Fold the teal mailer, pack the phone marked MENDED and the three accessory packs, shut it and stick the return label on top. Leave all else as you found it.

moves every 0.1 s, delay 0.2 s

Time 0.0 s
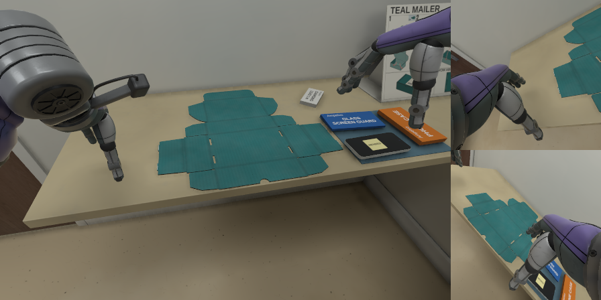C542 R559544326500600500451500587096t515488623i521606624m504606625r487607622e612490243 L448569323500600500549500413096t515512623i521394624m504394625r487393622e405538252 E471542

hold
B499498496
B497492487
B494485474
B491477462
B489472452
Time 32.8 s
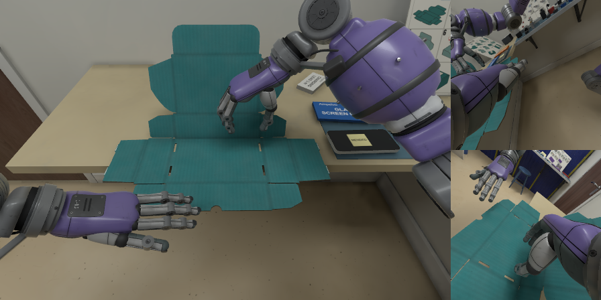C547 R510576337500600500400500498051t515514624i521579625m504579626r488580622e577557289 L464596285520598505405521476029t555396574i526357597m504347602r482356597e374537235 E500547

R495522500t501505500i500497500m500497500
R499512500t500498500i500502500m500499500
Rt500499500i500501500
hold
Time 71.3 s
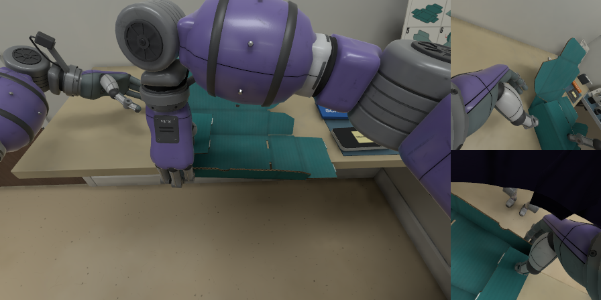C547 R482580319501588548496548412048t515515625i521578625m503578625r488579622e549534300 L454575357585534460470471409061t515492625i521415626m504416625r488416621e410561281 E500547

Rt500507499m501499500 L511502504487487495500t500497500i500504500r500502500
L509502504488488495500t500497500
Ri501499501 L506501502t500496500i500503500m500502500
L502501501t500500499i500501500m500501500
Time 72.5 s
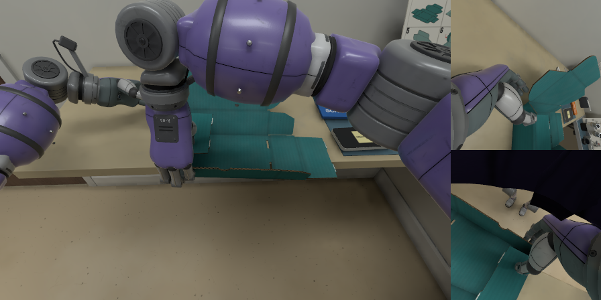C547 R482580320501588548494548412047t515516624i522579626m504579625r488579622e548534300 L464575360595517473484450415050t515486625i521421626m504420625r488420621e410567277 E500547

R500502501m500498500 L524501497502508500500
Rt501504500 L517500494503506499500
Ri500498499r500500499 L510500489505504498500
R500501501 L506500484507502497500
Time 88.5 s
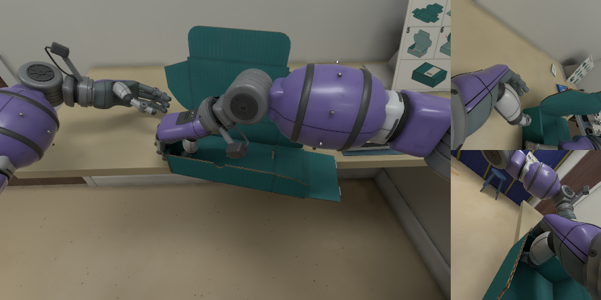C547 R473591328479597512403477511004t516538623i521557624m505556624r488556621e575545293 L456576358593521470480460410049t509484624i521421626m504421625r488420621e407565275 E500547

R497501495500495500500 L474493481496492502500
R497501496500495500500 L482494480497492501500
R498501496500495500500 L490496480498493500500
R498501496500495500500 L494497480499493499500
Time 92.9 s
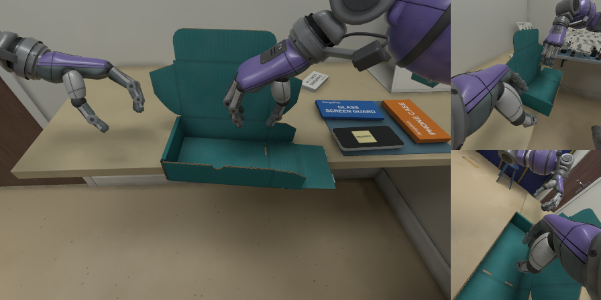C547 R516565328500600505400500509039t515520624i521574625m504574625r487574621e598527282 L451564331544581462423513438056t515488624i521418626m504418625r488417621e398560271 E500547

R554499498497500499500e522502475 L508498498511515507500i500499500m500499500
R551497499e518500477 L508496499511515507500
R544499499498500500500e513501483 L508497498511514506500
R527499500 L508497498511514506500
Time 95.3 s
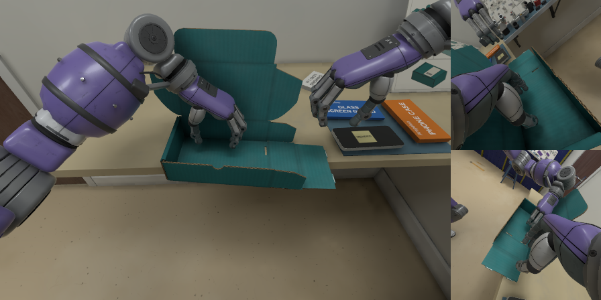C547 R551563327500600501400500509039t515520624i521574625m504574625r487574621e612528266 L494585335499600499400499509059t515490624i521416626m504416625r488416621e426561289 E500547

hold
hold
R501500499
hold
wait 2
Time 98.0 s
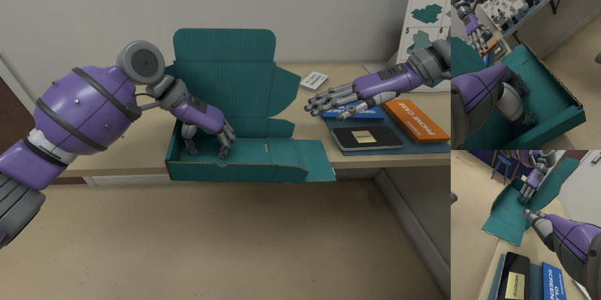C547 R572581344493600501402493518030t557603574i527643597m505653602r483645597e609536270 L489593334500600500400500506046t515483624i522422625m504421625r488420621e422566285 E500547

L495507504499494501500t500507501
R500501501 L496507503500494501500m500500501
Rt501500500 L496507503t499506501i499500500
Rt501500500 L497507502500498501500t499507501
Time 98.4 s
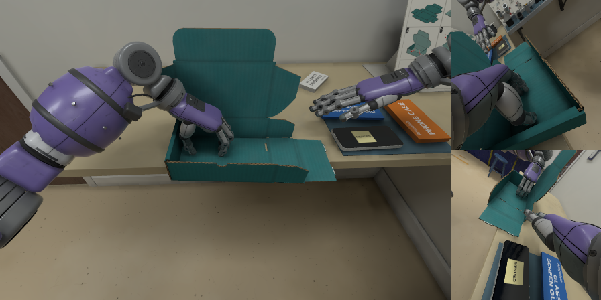C547 R576584347493600502402493520029t556604574i527643597m505653602r483645597e607538272 L489593335500600499400500498049t516484624i521419625m504420625r488420621e421566284 E500547

Lt498508501m500501501
Rt498501500
R500500501t499500500 Li500501500
R500505507 L497509501500502500500
R499515516500502500500 L497512501499506500500t498507500
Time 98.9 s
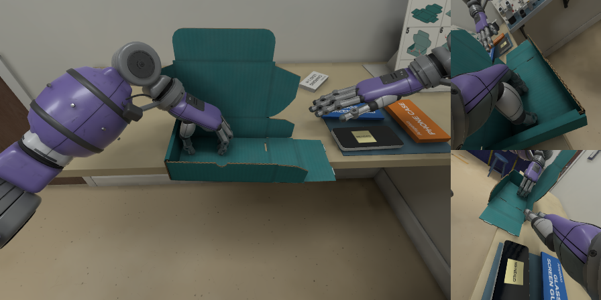C547 R576585347493600502402493520029t556604574i527643597m505653602r483645597e607538272 L488593336500600500400500496050t516485625i520419625m504421625r488420621e421566284 E500547

R496522521499503500500 L497513500499507500500t497507500
R493522519500503500500e484505516 L497513500
R485517511500503500500 Lt494507500m501499500
R476512503
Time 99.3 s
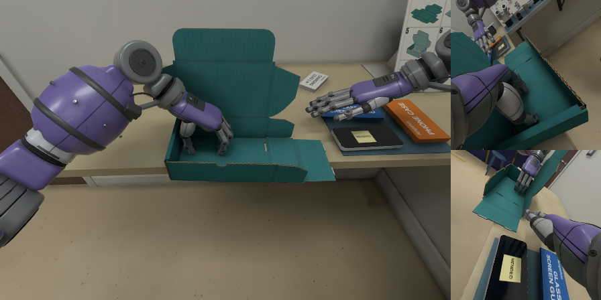C547 R575589352493600502403493522029t555604574i527643597m505653602r483645597e602540277 L488593336500600500400500502050t518485625i520420625m504421625r488420621e422566285 E500547

R470508496501502501500 Lt492507499
R468507494501502501500 Li501501500
R475505492 Lt492507500
R485504490500499501500 Lt492506500m500499501
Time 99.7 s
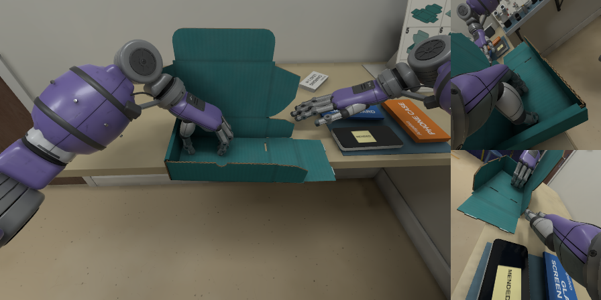C547 R567595353493600502404492525029t556604574i527643597m505653602r483645597e601542278 L488593336500600500400500502050t518485624i520420625m504421625r488420621e422566285 E500547

R496502484500496500500
R501501476500493500500 Lt491506500i501501501m500499501
R498501472499490499500e513496486 Lm500498501
R488502473499487499500i501500501e508495491 Lt491506500
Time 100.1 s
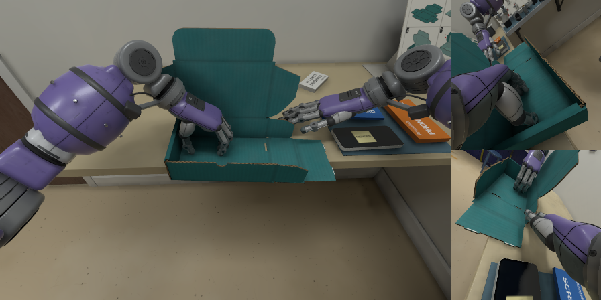C547 R560596347492600503403492523029t556604574i527643597m505653602r483645597e606543273 L488593336500600500400500502051t517486624i521420625m504421625r488420621e422566285 E500547

R476501479499486497500 Lt492505500
R469500486499488496500i502500500 Lt492504500
R467499493499491496500
R470499499499495496500
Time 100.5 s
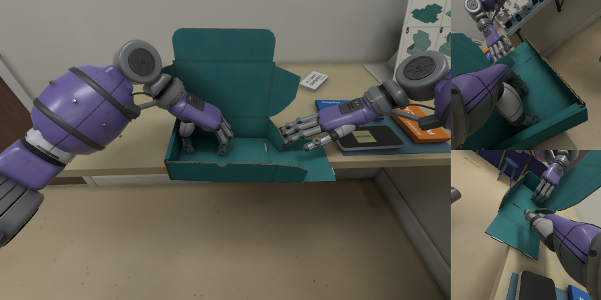C547 R554596337495600501400495507029t556604574i527643598m504653603r483645597e607542272 L488593336501600500400501502052t515487624i521421626m504421625r488420621e421566285 E500547

R479499502500497497500m500501499 Li501501500
R490499502 Lt492504500
R506503501500501501500r499502498 Lm500498500
R522509502500503503500 Lt492504499
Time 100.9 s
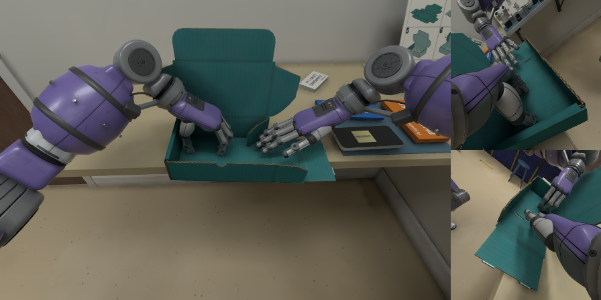C547 R544596336500600500400500500030t556604574i527643597m504653602r483644599e603541276 L488593336501600500400501502051t515487625i521420626m504421625r488420621e422566285 E500547

R534513504500507505500r498501499 Lt492504499i500501499
R537512508500511505500
R529509509500510504500e509501488 Lt493503500
R514505506r501499501 Lt496501500i500501500
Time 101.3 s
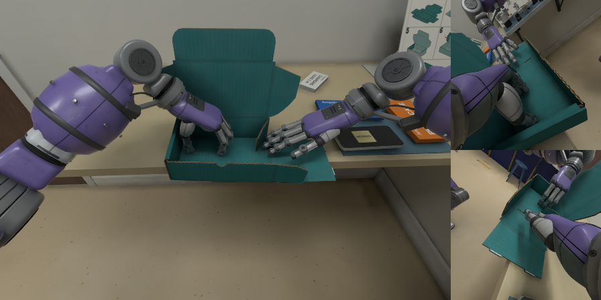C547 R553599336495600501400495506030t556604574i527643597m504653602r482646597e607544270 L488593336500600500400500502052t514487624i521420625m504420625r488420621e422566285 E500547

R503502502500502500500 Lt500495500i500503500m500501500
Lt501490499i500505500m500503500
hold
hold
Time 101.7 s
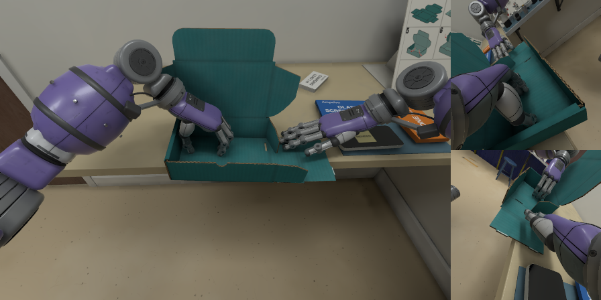C547 R559600338493600502401493513030t556604574i527643597m504653602r482645598e609543269 L488593336500600500400500502052t515486624i521420625m504420625r488420621e422566285 E500547

Lt500492500i499505500
Lt500494500i499504500
R500501502 Lt500496500i499503500m500499500
Lt500497500
Li500502500
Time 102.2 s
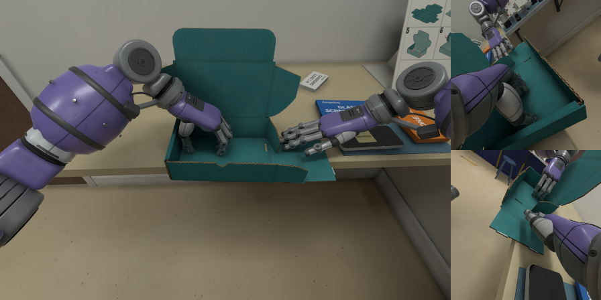C547 R559600338493600502401493513030t556604574i527643597m504653602r483645598e609543269 L488593336500600500400500503049t515485624i521420625m504423625r488420621e422566285 E500547

Lt500498500
hold
R502500501 Lt500499500
R510491500500505502500
R519481498500510505500
R519477490501511505500 Lt500497500
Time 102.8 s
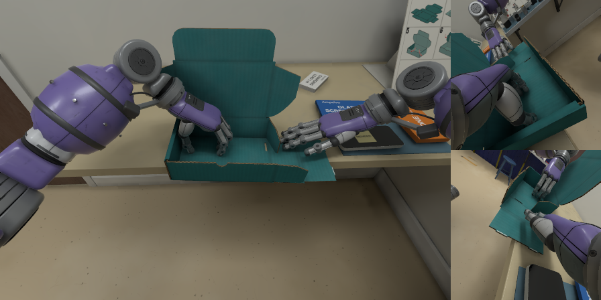C547 R559600338493600502401493514030t556604574i527643597m504653602r483645598e610543268 L488593336500600500400500503050t515486624i522420625m504422625r488420621e422566285 E500547

R514478481500509503500
R505479469500507501500 Li499502500
R498480459499505499500
R493482453499504499500
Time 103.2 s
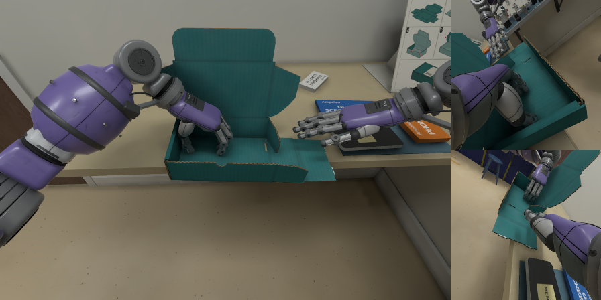C547 R565592334488599504404487527030t556604574i527643597m504653602r483645598e616540259 L488593336500600500400500503050t515486624i522420625m504422625r488420621e422566285 E500547

R491484451499504499500
R489490450499505499500
R486497451499506500500
R485501454499506500500
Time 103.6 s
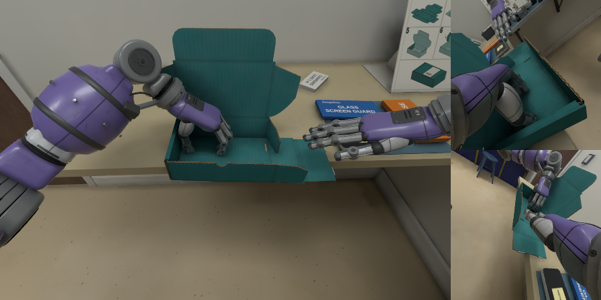C547 R564584315490599505406489533030t556604574i527643597m504653602r483645598e623534242 L488593336500600500400500503050t515486624i521420625m504422625r488420621e422566285 E500547

R485506458499505500500
R488517471499504500500
R492527485
R495530496499501500500
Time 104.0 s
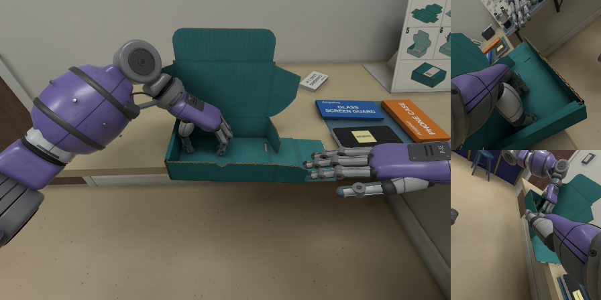C547 R558583296492600505409490541030t556604574i527643597m504653602r483645598e626529226 L488593336500600500400500503050t515486624i521420625m504422625r488420621e422566285 E500547

R497527503499500499500
R499517511
R500509518
R500503529
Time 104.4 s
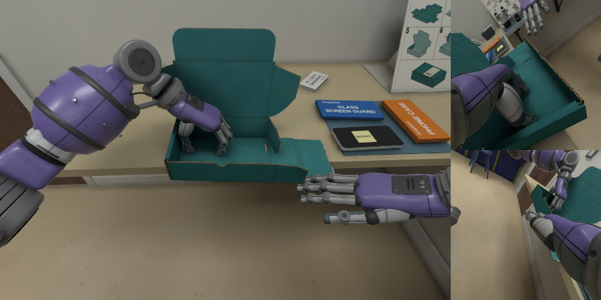C547 R555594292492600505410491544030t556604574i527643597m504653602r483645598e626530226 L488593336500600500400500503050t515486624i521420625m504422625r488420621e422566285 E500547

R497501538499499499500e495511534
R489501542499497498500
R482500540499494497500r498501499
R479500534499489496500
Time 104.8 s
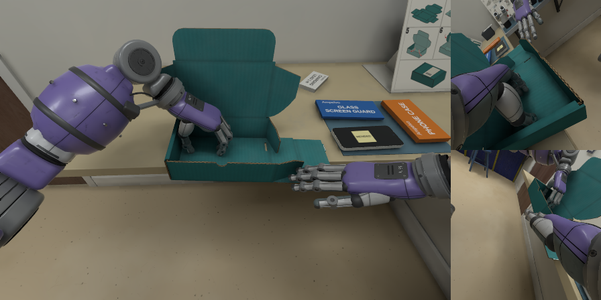C547 R555597302492600504410492543030t556604574i527643597m504653602r484644598e624535236 L488593336500600500400500503050t515486624i521420625m504422625r488420621e422566285 E500547

R480499530499486496500
R480499521499487496500i500501499
R479499514499490496500r500499501
R486500507500494497500
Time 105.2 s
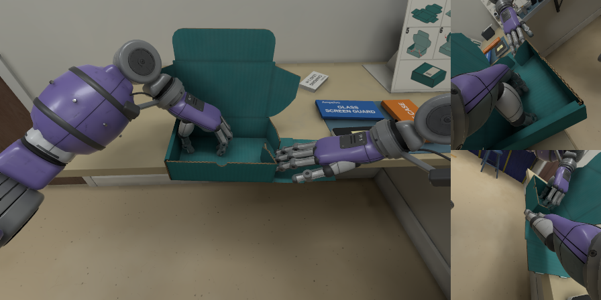C547 R547596318497600501404497528029t556604574i526642599m504653602r482645597e616540258 L488593336500600500400500503050t515486624i521420625m504422625r488420621e422566285 E500547

R496501502500498499500i501502498
R509504496501504502500
R518507491501509503500i501501498
R521510485501512503500i501499500
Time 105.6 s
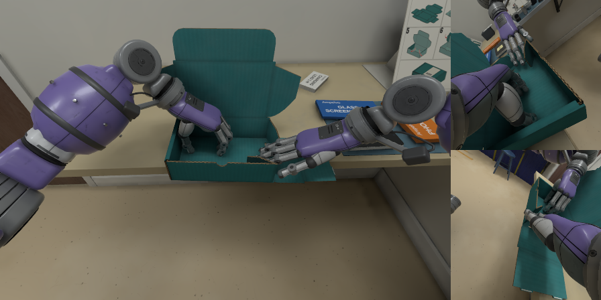C547 R543596320500600500402500521030t556604574i526644596m504653602r482644598e615541261 L488593336500600500400500503050t515486624i521420625m504422625r488420621e422566285 E500547

R519510480501513504500i501500499
R516509477501511504500
R516506477501509503500i501500500 Lt500496501
R518504475502508505500i500499501
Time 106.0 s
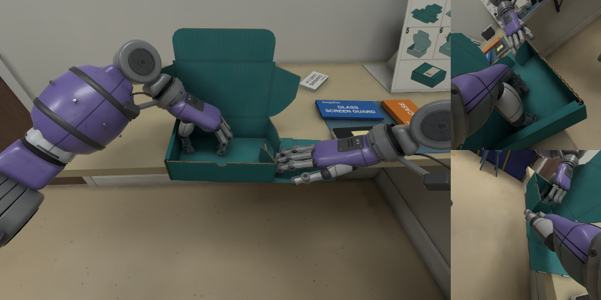C547 R550599314496600502407495535030t556604574i527644596m504653602r482644598e620540250 L488593336500600500400500503050t515486624i521420625m504422625r488420621e422566285 E500547

R522504472503507507500
R525504469504506509500 Lt500497500
R525506469505506510500
R520512476506507511500 Lt500498500
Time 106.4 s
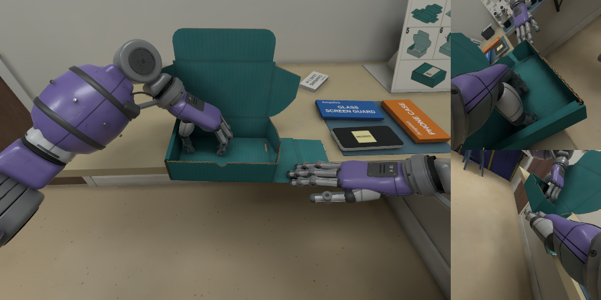C547 R558601302488599507413486547030t556604574i527643596m504653602r482644598e625532229 L488593336500600500400500503050t515485624i521420625m504421625r488420621e422566285 E500547

R514518485506509510500
R509519493505508508500e500505487 Le499505497
R506517497504506505500e501509493
R504514500503505504500e499512492 Le500505497
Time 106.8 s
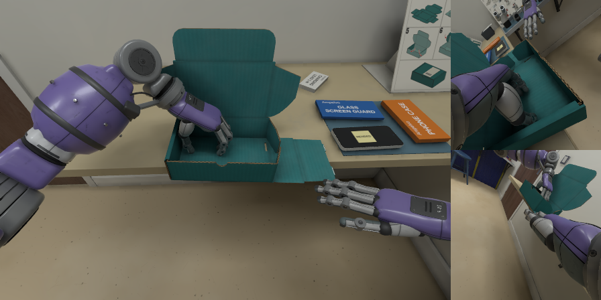C547 R565606293475595518422469555030t556604574i527643596m504653602r482644598e626529218 L488593336500600500400500503050t515486624i521420625m504422625r488420621e422566285 E500547

R504514499503505504500e499515490 Le497502497
R501510500503504503500e498513491
R499507499501502502500e499508496
hold
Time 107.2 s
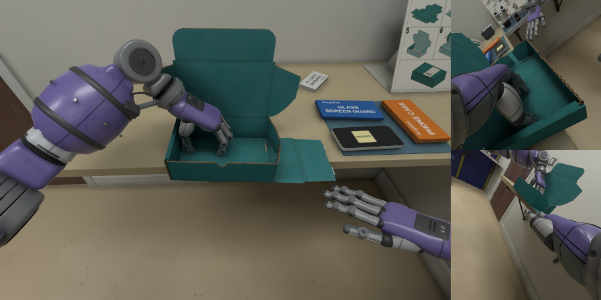C547 R567611292471592525428462558030t556604574i527643596m504653602r482644598e625534214 L488593336500600500400500503050t515486624i521420625m504422625r488420621e421565285 E500547

hold
hold
hold
Re498506496
hold
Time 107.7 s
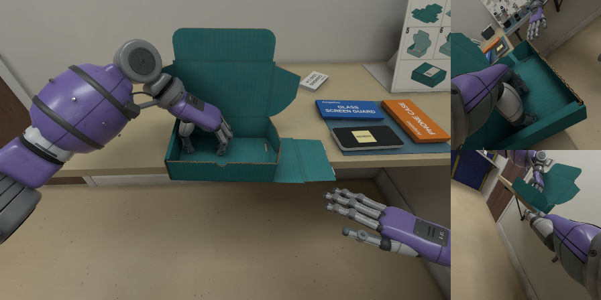C547 R567612292470592526429461559030t556604574i527643596m504653602r482644598e625535214 L488593336500600500400500503050t515486624i521420625m504422625r488420621e421565285 E500547

Re498508493
Re498509493
hold
hold
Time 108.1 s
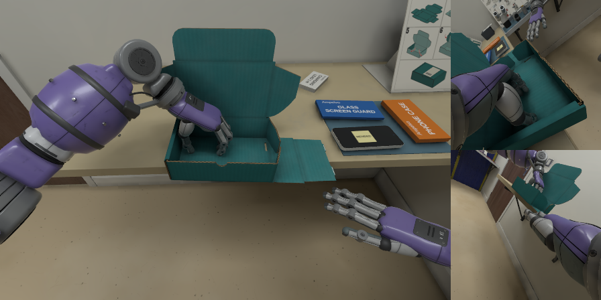C547 R567613292470592525429461559030t556604574i527643596m504653602r482644598e625537212 L488593336500600500400500503050t515486624i521420625m504422625r488420621e421565285 E500547

hold
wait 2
R500500501500499499500
hold
R501499501500498499500
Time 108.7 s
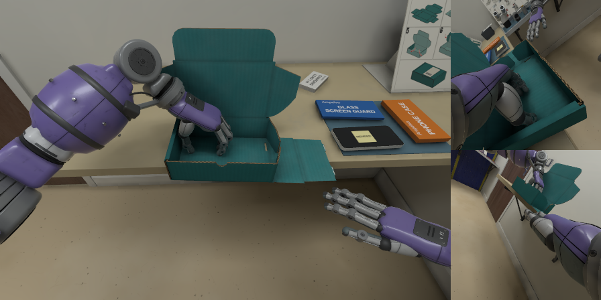C547 R567612292470592525429461559030t556604574i527643596m504653602r482644598e625538211 L488593336500600500400500503050t515486624i521420625m504422625r488420621e421565285 E500547

R501499501500498498500
R501499502499497497500
R500499502499497497500
R499499502500496497500e502493508
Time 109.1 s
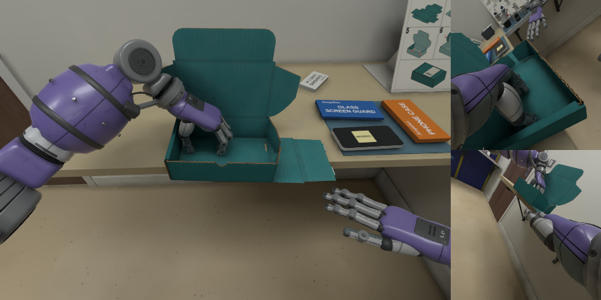C547 R567612292471592525427462557030t556604574i527643596m504653602r482644598e625538211 L488593336500600500400500503050t515486624i521420625m504422625r488420621e421565285 E500547

R498499502500496497500
R496499502500495497500e502493512
R495498502500494498500e502493512
R493499502499494498500e502494513
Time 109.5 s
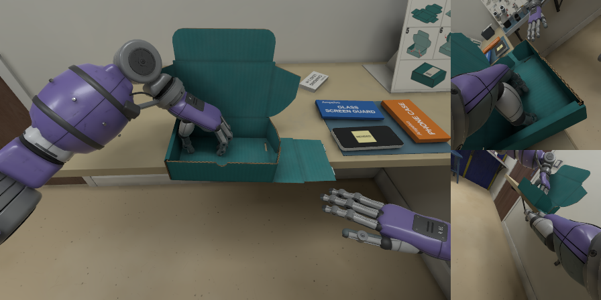C547 R567611292474594523423465553030t556604574i527643596m504653602r482644598e625535215 L488593336500600500400500503050t515486624i521420625m504422625r488420621e421565285 E500547

R491499503499494498500e502497514
R488499503500493498500e501498515
R486500502500492498500e501500515
R484500502500492499500e500502515
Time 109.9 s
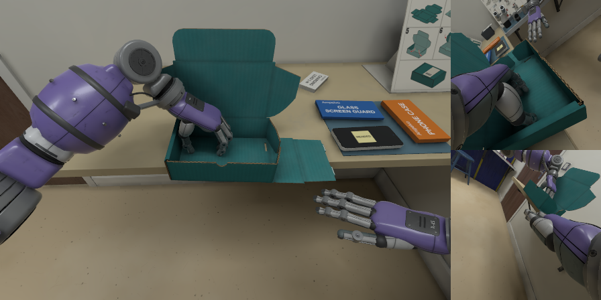C547 R564611293475595521417468547030t556604574i527643596m504653602r482644598e626533220 L488593336500600500400500503050t515486624i521420625m504422625r488420621e421565285 E500547

R482500502500492500500e499504515
R480500502500492501500
R478501501500492502500
R476501500500493503500e497507516
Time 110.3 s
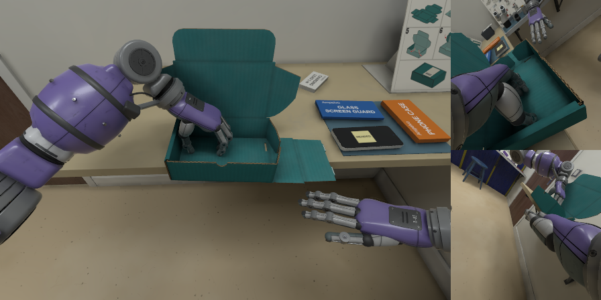C547 R558610293474595518412469537030t556604574i527643596m504653602r482644598e626533226 L488593336500600500400500503050t515486624i521420625m504422625r488420621e421565285 E500547

R476500499500494504500e497510512
R476500499500495505500e497513509
R477500499500495505500e497521503
R478500499500496505500e497524499
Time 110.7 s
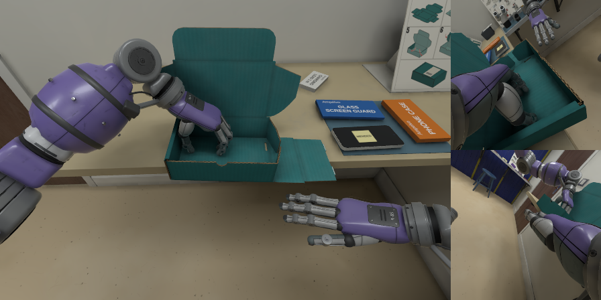C547 R547610292468594515410465526030t556604574i527643596m504653602r482644598e625537233 L488592336500600500400500503050t515486624i521420625m504422625r488420621e421565285 E500547

R478500498500497506500e496527497
R481499499500499507500e496523496
R485498500501501506500e496520493
R489499500500502506500e496520490
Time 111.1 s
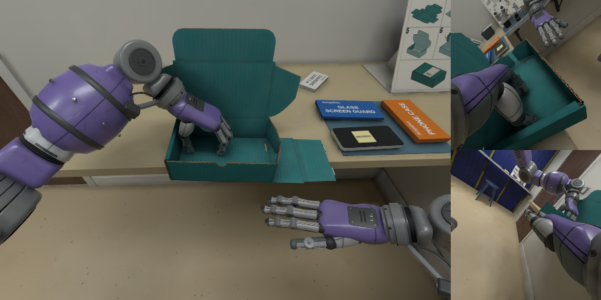C547 R538610292461591513411459522030t556604574i527643596m504653602r482644598e623545233 L488593336500600500400500503050t515486624i521420625m504422625r488420621e421565285 E500547

R493499499500503506500e496519486
R497500500500504505500e496518484
R500500500500505504500e496516481
R505501500499506503500e495514480
